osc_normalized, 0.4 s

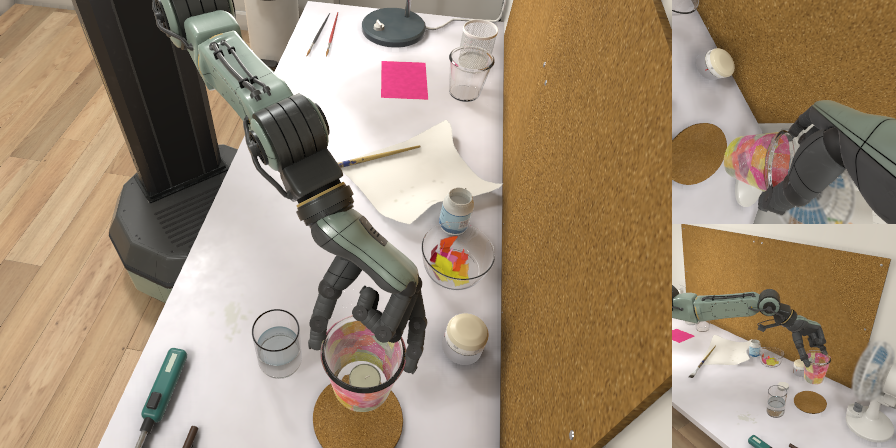R 1001 -97 204, 43 -48 -77, 74 67 0, 64, tips 21 -1 149, 19 111 150, 8 54 76, -14 51 68. Camera 1231 -294 786, -53 36 -77, 55 83 1

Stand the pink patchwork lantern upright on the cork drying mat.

[-0.003, 0.000, -0.221, 0.000, 0.000, 0.000, 0.16, 0.000, 0.000, 0.000, 0.000, 0.000, 0.000, 0.000, 0.000, 0.000, 0.000, 0.000, 0.000]
